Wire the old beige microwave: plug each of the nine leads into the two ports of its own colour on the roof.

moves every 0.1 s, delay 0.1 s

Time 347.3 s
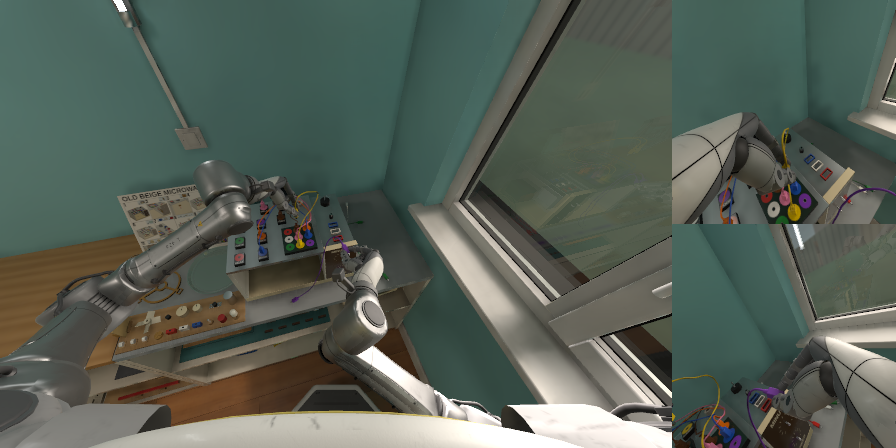C549 R509624336455550574585499552000t516538635i517561635m507548568r489547560e566646241 L473611359543590498490503401000t517460635i517439637m507451568r489454560e384607289 E500549

R499497499500502501500t501513496i502489496 L513494477t504467485
Rt500508498i501493498 L507497488t504467485
Rt500508498 L503498496500501500500t504467485
Rt500508497i501492497 Lt504467485
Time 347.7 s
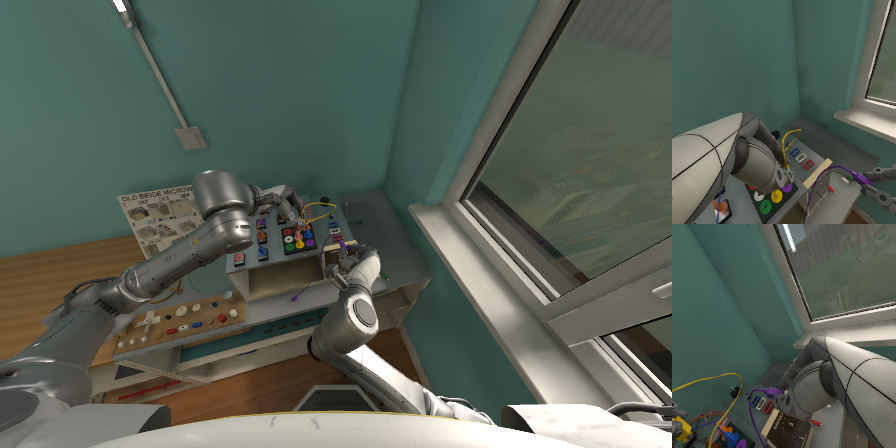C549 R508623336457550575587500550001t516538635i517562635m507548568r489547560e564646241 L477609351543590497488502401000t517460635i517439637m507451568r489454560e385609288 E500549

R501499499t500509497m500500501 Lt504467485
Lt504467485
Lt504467485
R502499498 L502499498t504467485
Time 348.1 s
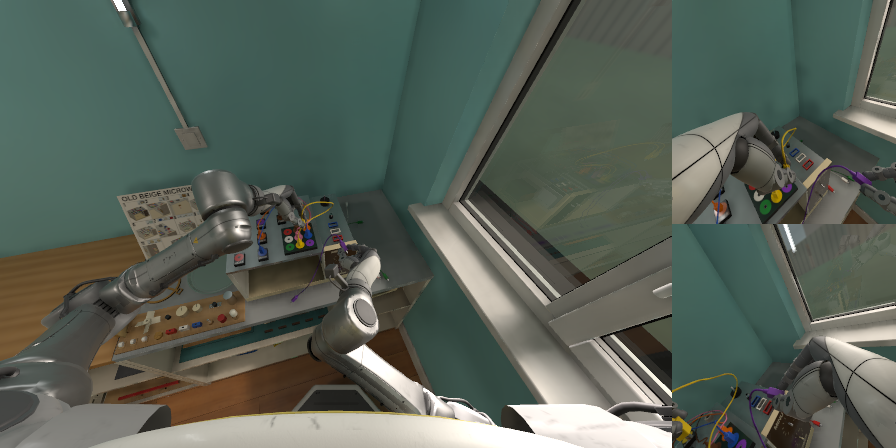C549 R508622336457550575587500550001t516538635i517561635m507548569r489547560e564646241 L477609351544590497488502401000t517460635i517439637m507451568r489454560e385608288 E500549

L503499498t504467485
R502499499 Lt504467485
Rt500509498r500499501 Lt504467485
Lt504467485
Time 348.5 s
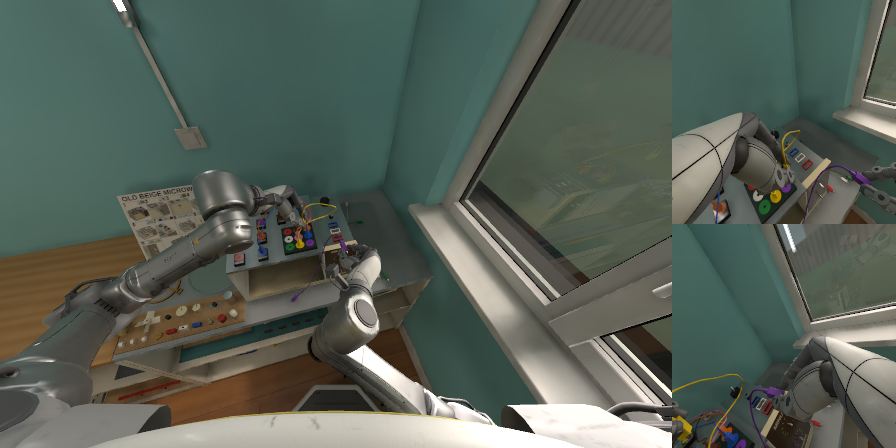C549 R508622336457550575587500550001t516538635i517561635m507548569r489547560e564646241 L478609351543590497488502401000t517460635i517439637m507451568r489454560e385609288 E500549

Lt504467485
Lt504467485
Rt500509497 Lt504467485
Rt500509497 Lt504467485
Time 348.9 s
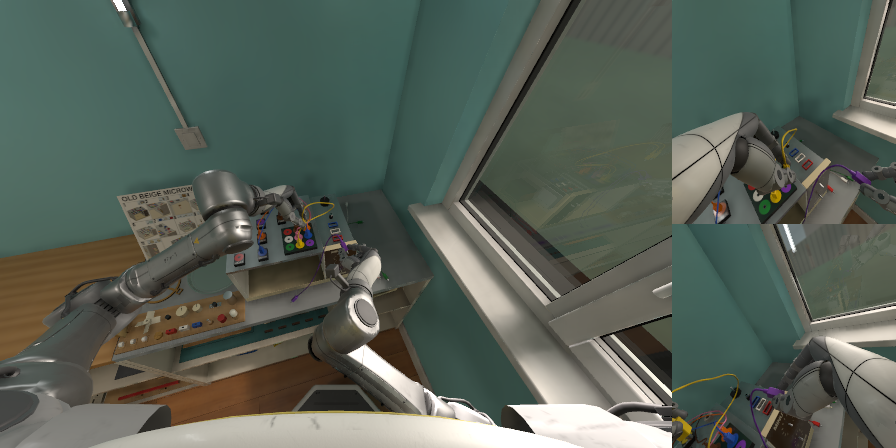C549 R508622336457550575587500550001t516538635i517562635m507548569r489546561e564646241 L478609351544590497488502401000t517460635i517439637m507451568r489454560e385609288 E500549

Rt500509497 L501500499500501500500t504467485
Rt500508498 L501500499500504500500t504467485
Rt500508498 L501499500500508500500t504467485
Rt500508498 L501499500500512500500t504467485
